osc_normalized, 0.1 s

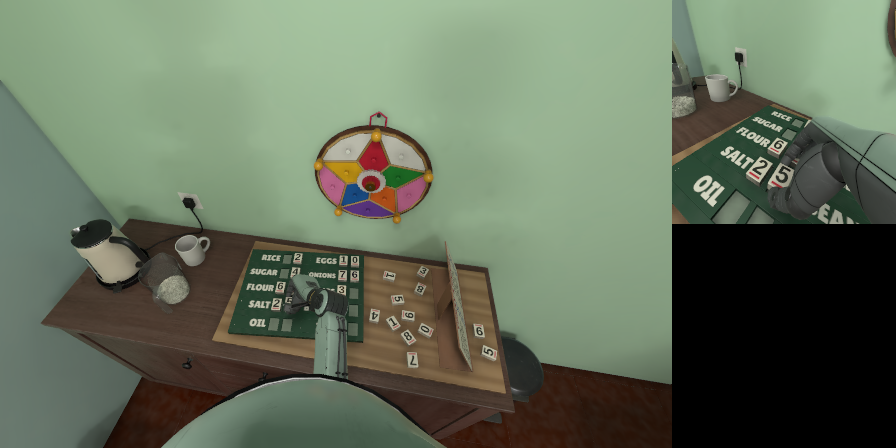R 590 -7 59, 8 46 -88, 99 -16 1, 21, tips 20 29 148, 20 84 150, 8 54 76, -13 51 67. Base. Head -16 49. Camera 105 -22 968, 63 -19 -75, -28 -96 0

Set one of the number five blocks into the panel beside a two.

[0.002, -0.001, -0.014, 0.000, 0.000, 0.000, 0.89, 0.000, 0.000, 0.000, 0.000, 0.000, 0.000, 0.000, 0.000, 0.000, 0.000, 0.000, 0.000, 0.000, 0.000, 0.000, 0.000, 0.000]
